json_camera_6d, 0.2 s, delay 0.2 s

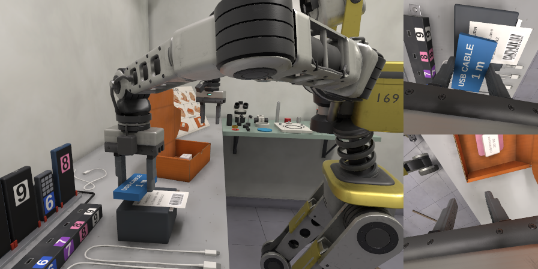R 34 -56 1052, -3 97 22, -94 -10 32, 51. L -139 105 555, -2 97 22, 98 6 -18, 54. Base. Camera 354, 2 -97 -23
{"right": {"position": [0.034, -0.056, 1.052], "rotation": [-0.333, 0.203, -0.921, -0.942, -0.101, 0.319], "gripper": 0.051}, "left": {"position": [-0.139, 0.105, 0.555], "rotation": [0.187, -0.214, 0.959, 0.982, 0.061, -0.178], "gripper": 0.054}, "base": [0.000, 0.000, 0.000]}

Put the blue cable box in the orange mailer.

{"right": {"position": [0.034, -0.056, 1.052], "rotation": [-0.334, 0.204, -0.920, -0.942, -0.101, 0.319], "gripper": 0.051}, "left": {"position": [-0.126, 0.083, 0.652], "rotation": [0.219, -0.217, 0.951, 0.975, 0.069, -0.209], "gripper": 0.052}, "base": [0.000, 0.000, 0.000]}
